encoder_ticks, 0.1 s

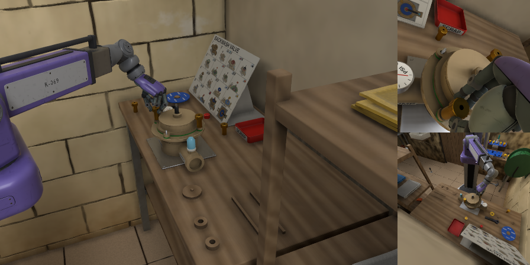R joints -31 85 69 -32 -79 82, 598 226 149, -5 7 -100, 69 -72 -9, 19, tips 14 30 121, 23 64 123, 5 62 123, -8 29 64, -17 31 56. Torso joints 701. Base. Camera 89 -831 694, 47 73 -49, 83 -56 -4
1698,3021,69,1687,1152,2981,19,14,30,121,23,64,123,5,62,123,-8,29,64,-17,31,56,701,0,0,2048

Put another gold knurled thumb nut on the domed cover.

1689,3025,121,1699,957,3272,3,18,46,116,21,52,120,5,54,120,-8,29,63,-17,31,57,701,0,0,2048
